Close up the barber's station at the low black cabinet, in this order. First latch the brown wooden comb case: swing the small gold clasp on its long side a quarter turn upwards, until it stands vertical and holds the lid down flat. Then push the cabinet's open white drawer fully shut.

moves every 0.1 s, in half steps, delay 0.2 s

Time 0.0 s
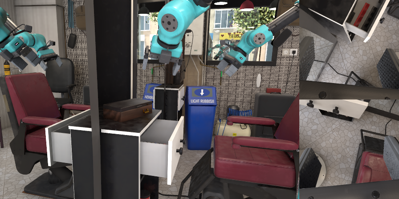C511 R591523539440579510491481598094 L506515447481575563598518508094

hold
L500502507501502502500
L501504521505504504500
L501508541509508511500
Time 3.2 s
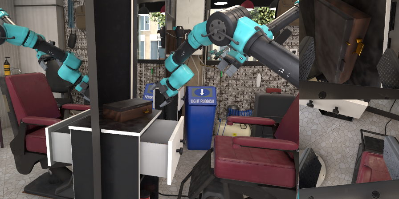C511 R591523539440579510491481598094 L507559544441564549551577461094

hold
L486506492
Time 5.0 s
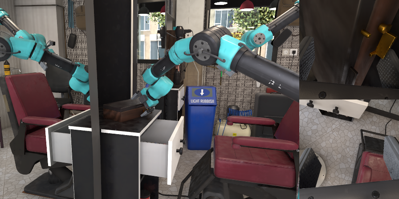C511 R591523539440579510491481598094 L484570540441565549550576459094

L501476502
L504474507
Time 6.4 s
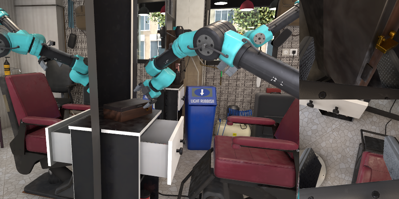C511 R591523539440579510491481598094 L487560543441564549550577459094

L547500458496496498500
L566502447495494496500
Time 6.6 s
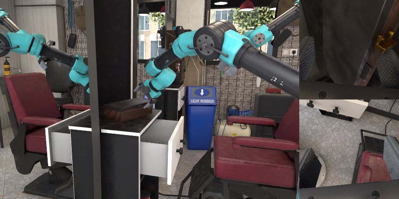C511 R591523539440579510491481598094 L488560542441565548550576459094

L583504444494492494500
L592508448494490494500
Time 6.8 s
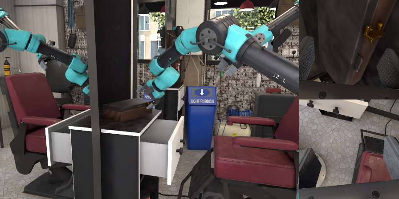C511 R591523539440579510491481598094 L492561538441566546551575458094

L597514452497490495500
L596518457498488497500
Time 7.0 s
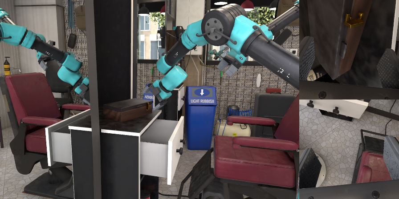C511 R591523539440579510491481598094 L501561532441568543554573459094

L597524459497486495500
L596530462499486494500
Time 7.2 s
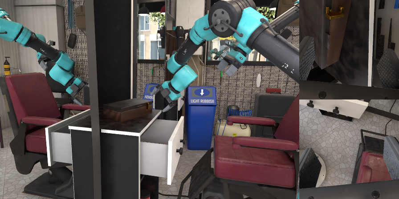C511 R591523539440579510491481598094 L512562526441569541557572460094

L593536465500484496500
L593542468498484497500
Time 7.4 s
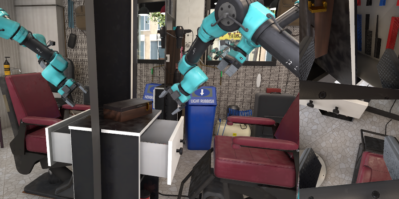C511 R591523539440579510491481598094 L523565521440571537560571462094

L591552469497484495500
L583560472497486495500
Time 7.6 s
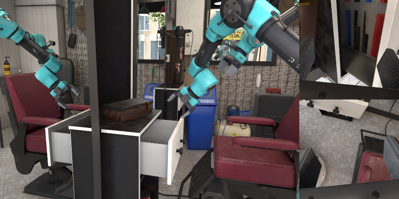C511 R591523539440579510491481598094 L533568517439571534563570466094

L576572476495488496500
L568582481496488498500
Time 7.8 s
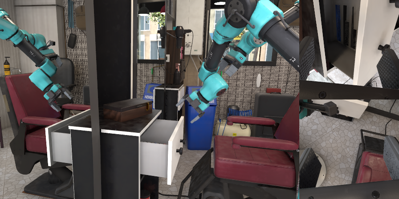C511 R591523539440579510491481598094 L543574514438573530566569469094

L552590485496488498500
L532594491496490498500
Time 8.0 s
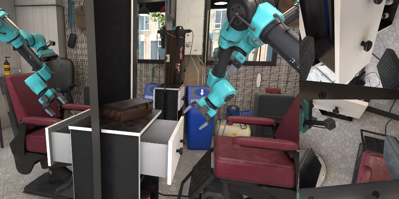C511 R591523539440579510491481598094 L552581511438574526568567471094

L507588496499492498500
L491574501501492502500
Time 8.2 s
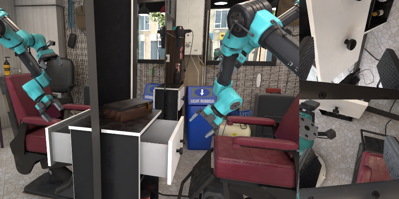C511 R591523539440579510491481598094 L558591509437575522570566474094

L484552505503494501500
L484530505503496501500
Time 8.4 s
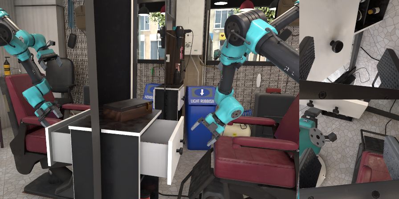C511 R591523539440579510491481598094 L559601509437575520571566476094

L490512503
L498504501
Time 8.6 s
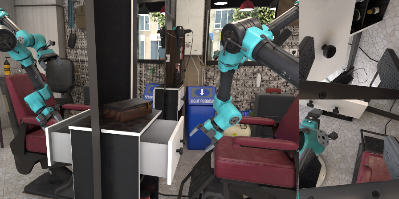C511 R591523539440579510491481598094 L557608509436575519572566478094

hold
hold
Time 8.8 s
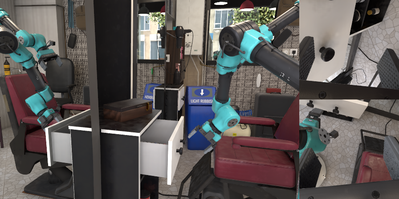C511 R591523539440579510491481598094 L556609509436575518572567479094

L484500505
L466500509
L457500509
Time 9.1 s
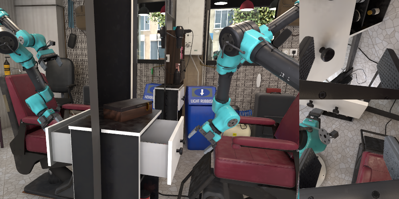C511 R591523539440579510491481598094 L556609509436574518571567479094

L454498513
L457500514
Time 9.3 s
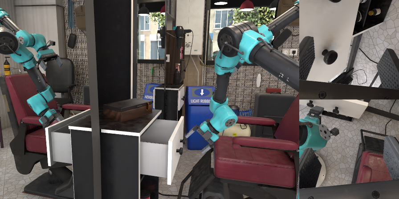C511 R591523539440579510491481598094 L552609510436574518572567479094

L461500512
L456500512
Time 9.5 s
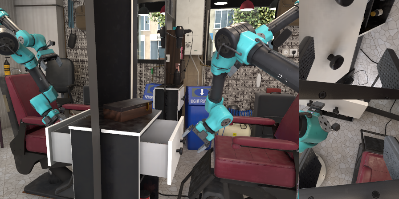C511 R591523539440579510491481598094 L549609511436574518572567479094

L444500515
L434500518
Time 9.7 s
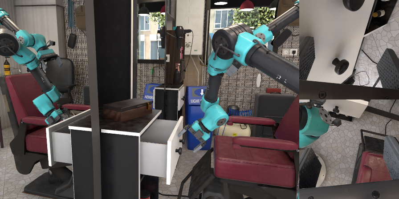C511 R591523539440579510491481598094 L543609513436574518572567479093

L428500520
L434500518
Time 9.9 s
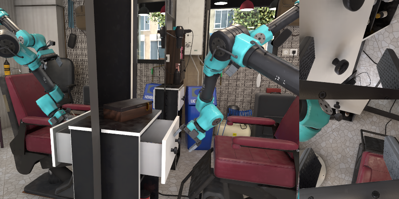C511 R591523539440579510491481598094 L537609515436574518572567479094

L446500516
L459500513
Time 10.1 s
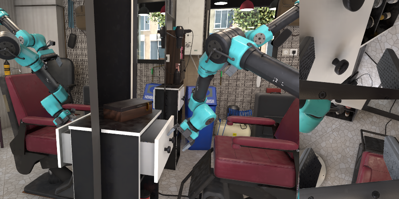C511 R591523539440579510491481598094 L529609517436575518572567479094

L468500509
L476500507
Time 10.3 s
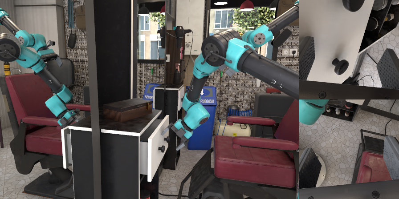C511 R591523539440579510491481598094 L523609519436575518572567479094

L482500506
L489500504
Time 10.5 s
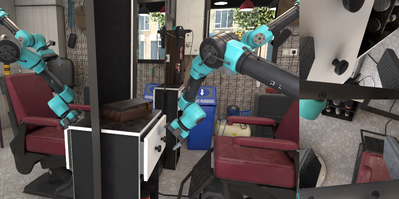C511 R591523539440579510491481598094 L519609520436575518572567479094

L490500503
L490500503
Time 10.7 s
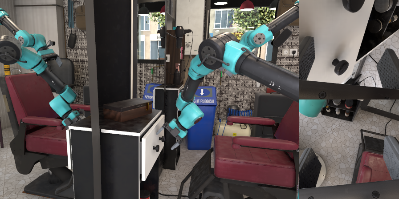C511 R591523539440579510491481598094 L518609520436574518572567479094

L492500502
L494500501
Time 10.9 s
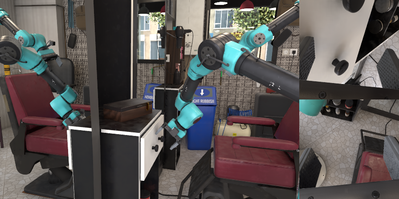C511 R591523539440579510491481598094 L516609521436574518572567480093

hold
hold
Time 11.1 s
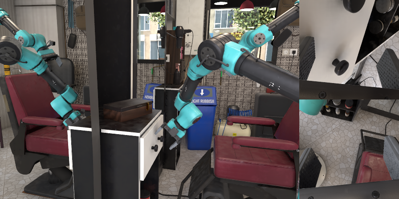C511 R592523539440579510491481598094 L516609521436574518571567480092

L506498499
L520494495
L542488489
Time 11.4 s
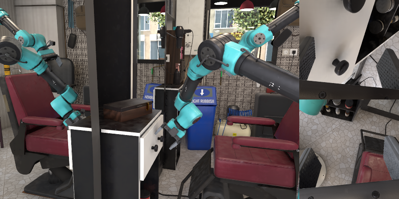C511 R591523539440579510491481598094 L516609521436574518571567480093

L560482483
L568472481
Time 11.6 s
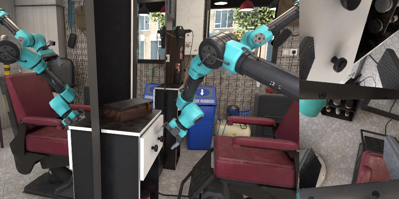C511 R591523539440579510491481598094 L519608520436574519571567480094

L566464482
L558462484
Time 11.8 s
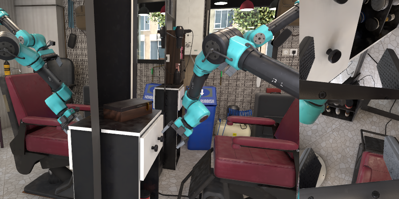C511 R591523539440579510491481598094 L526606518436574519571567479094

L544468488
L530476492
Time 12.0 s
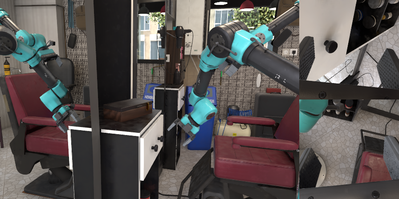C511 R591523539440579510491481598094 L533602516436574519571567479094

L518484494
L510494497
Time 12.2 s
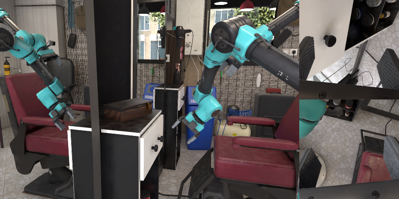C511 R591523539440579510491481598094 L537599515436574519571567479094

hold
hold
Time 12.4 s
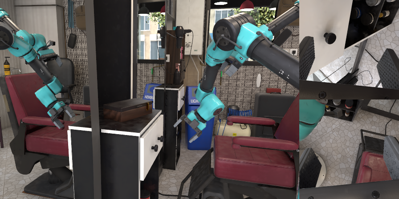C511 R591523539440579510491481598094 L539597514436574519571567479094

hold
hold
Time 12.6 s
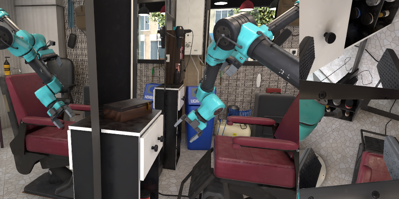C511 R591523539440579510491481598094 L539597514436574519571567479094

hold
hold
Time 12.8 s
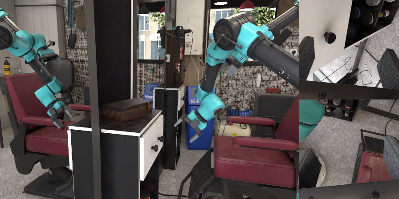C511 R591523539440579510491481598094 L539597514436574519571567479094

hold
hold
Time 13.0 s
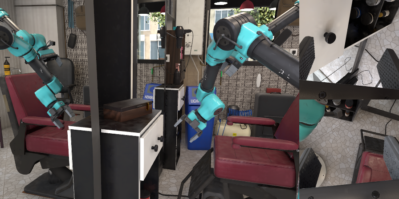C511 R591523539440579510491481598094 L539597514436574519571567479094

hold
hold
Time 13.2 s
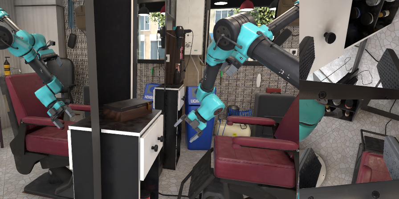C511 R591523539440579510491481598094 L539597514436574519571567479094

done
